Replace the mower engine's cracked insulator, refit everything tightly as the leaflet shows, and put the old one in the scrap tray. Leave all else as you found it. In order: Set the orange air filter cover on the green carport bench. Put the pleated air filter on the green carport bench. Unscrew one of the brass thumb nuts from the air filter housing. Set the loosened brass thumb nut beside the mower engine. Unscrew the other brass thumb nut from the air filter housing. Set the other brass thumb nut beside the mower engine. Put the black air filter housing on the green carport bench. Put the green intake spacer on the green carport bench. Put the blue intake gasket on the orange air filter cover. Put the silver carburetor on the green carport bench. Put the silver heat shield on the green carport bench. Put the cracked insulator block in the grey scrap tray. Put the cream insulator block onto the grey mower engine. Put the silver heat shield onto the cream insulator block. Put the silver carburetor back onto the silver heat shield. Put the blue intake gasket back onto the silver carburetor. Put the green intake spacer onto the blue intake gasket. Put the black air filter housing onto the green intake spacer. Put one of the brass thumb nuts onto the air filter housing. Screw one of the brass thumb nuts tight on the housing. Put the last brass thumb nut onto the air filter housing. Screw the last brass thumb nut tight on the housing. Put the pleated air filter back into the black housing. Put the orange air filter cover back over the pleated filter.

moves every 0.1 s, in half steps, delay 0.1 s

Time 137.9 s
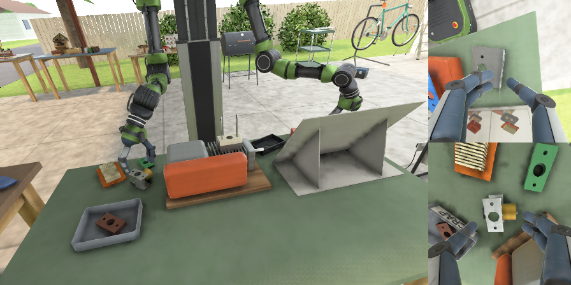C531 R428611407493599490555512583077t500452645i512547646m488547647e434557514 L640619472483598502597517485022t500520646i512481647m488481647e567552529

L497542500
L497540500
L499536502
L499530502
L499520502
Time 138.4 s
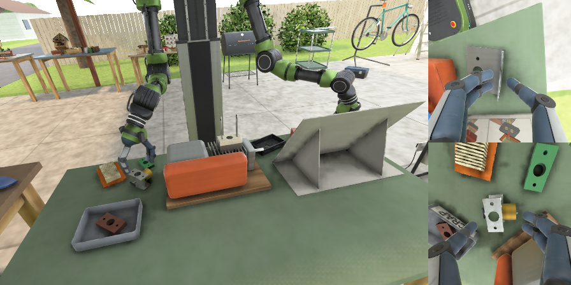C531 R428611407493599490555512583077t500452645i512547646m488547647e434557514 L640626471483598502597518485022t500520646i512481647m488481647e568552528

hold
hold
hold
Lt500496500i500504500m500505500
Lt500495500i500505500
Lt500495500i500505500m500506500
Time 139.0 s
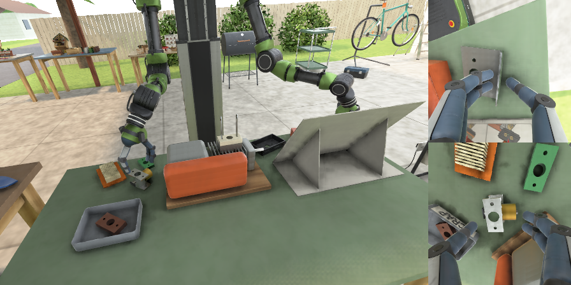C531 R428611407493599490555512583077t500452645i512547646m488547647e434557514 L640628471483599502597517485020t500519645i512482647m488482647e568552528

Lt500495500i500505500m500506500
Lt500495500i500505500m500506500
Lt500495500i500505500m500506500
Lt500495500i500505500m500506500
Lt500495500i500505500m500505500
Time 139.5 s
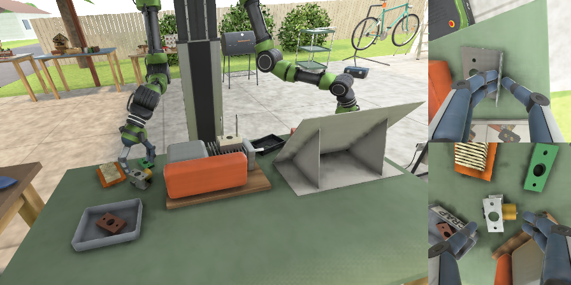C531 R428611407493599490555512583077t500452645i512547646m488547647e434557514 L640628471483598502597517485004t500511645i512489647m488491647e568552528

Lt500499500i500503500m500502499
Lt500491495i500507496m500509495
L499500502t500482489i500514492m500516491
Lt500475485i500519490m500521489
Lt500477486m500520490
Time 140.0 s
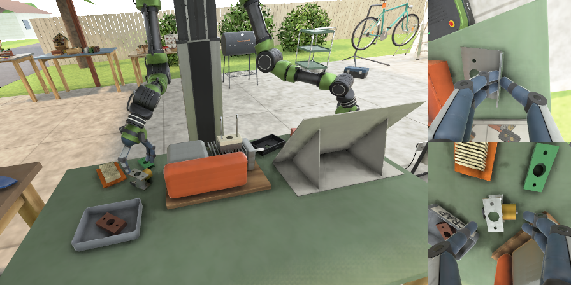C531 R428611407493599490555512583077t500452645i512547646m488547647e434557514 L640629471483598502597517485000t500508645i512493646m488493646e568552528

hold
hold
L499486502
L499470502
L497442500
L492414497
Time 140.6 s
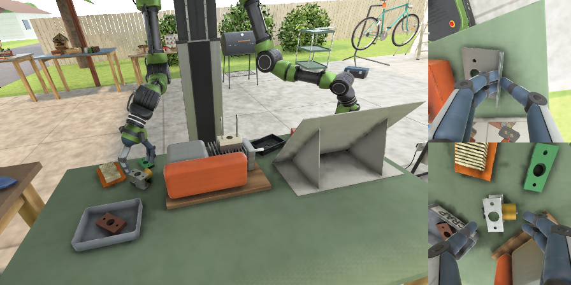C531 R428611407493599490555512583077t500452645i512547646m488547647e434557514 L640626471483598502597517485000t500507644i512493646m488494646e568552528

L483386493500504500500
L474370489500508500500
L459366481502512501500
L445368474502514501500
L431376466502518501500
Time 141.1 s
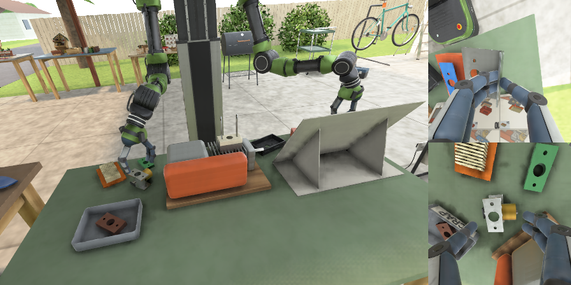C531 R428611407493599490555512583077t500452645i512547646m488547647e434557514 L636604469483599503597517481000t500507644i512493646m488494646e565553530

L418384460502522501500
L407396455500526503500
L399404449500528503500
L391416446500530503500
L386424443500532500500
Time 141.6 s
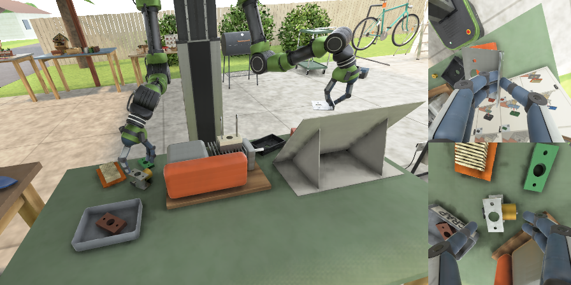C531 R428611407493599490555512583077t500452645i512547646m488547647e434557514 L619582461484599506593517466000t500507644i512493646m488494646e561553527

L381434439500532500500
L377442439499534502500
L375450437500534503500
L375456437500534503500
L374462436500534503500
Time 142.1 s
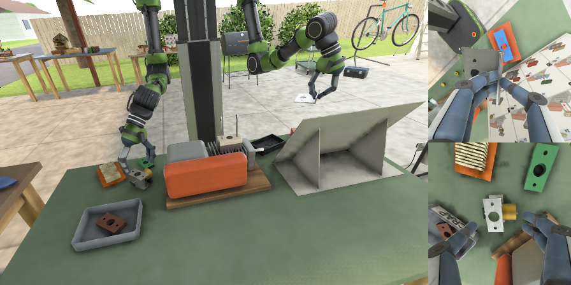C531 R428611407493599490555512583077t500452645i512547646m488547647e434557514 L595570448486599509583517446000t500507644i512493646m488494646e556553522

L372468435499534502500
L371472437499536502500
L369476436500536500500
L369478436500536500500
L369482436499536502500
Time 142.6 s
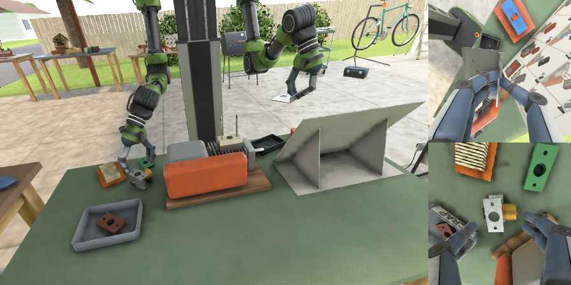C531 R428611407493599490555512583077t500452645i512547646m488547647e434557514 L570565435489599513567517428000t500507644i512493646m488494646e550551514

L369486436499536502500
L369488436499536502500
L369490436499536502500t500479488i500519490
L369492436499536502500
L370494434499536502500
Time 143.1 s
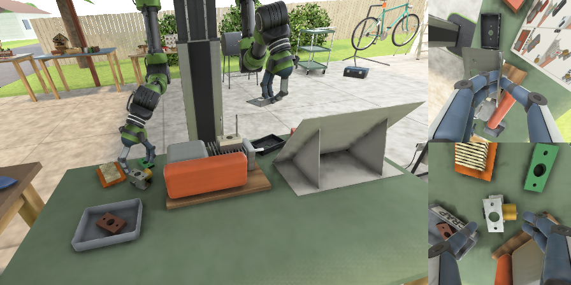C531 R428611407493599490555512583077t500452645i512547646m488547647e434557514 L544562422492598515547517414000t500507644i512493646m488494646e542547505

L369496436499536502500
L374502436500534500500
L380506441500532500500
L407520455499526502500
L436530470499518502500
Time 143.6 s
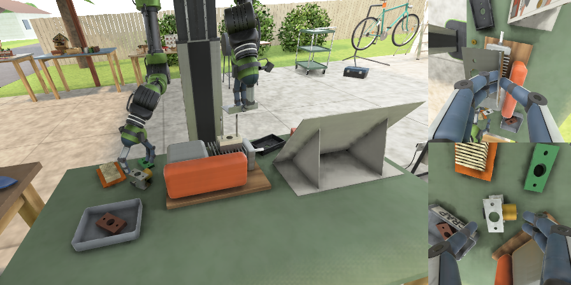C531 R428612407493599490555512583077t500452645i512547646m488547647e434557514 L519563409496598518526518405000t500507644i512493646m488494646e532540495

L468528487
L486516495
hold
hold
hold
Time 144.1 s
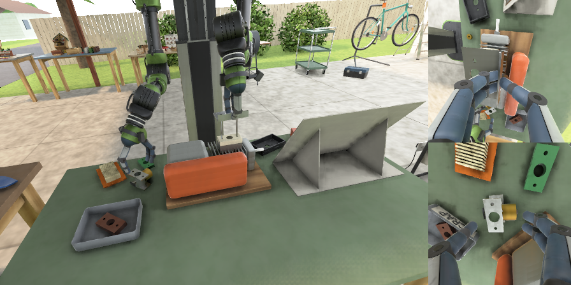C531 R428611407493599490555512583077t500452645i512547646m488547647e434557514 L513567406497598518520518404000t500507644i512493646m488494646e528538493

hold
hold
hold
L505498503
R503498502
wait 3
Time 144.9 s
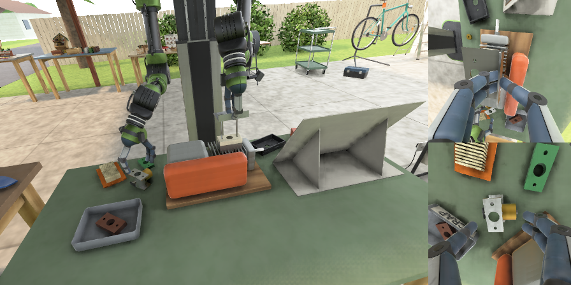C531 R428612407493599490555512583077t500452645i512547646m488547647e434557514 L514567406496598517520518404000t500507644i512493646m488494646e529538493

hold
L500500503503504502500
L499502502506506502500
L499504502
L499506502
L500506503
L500508503
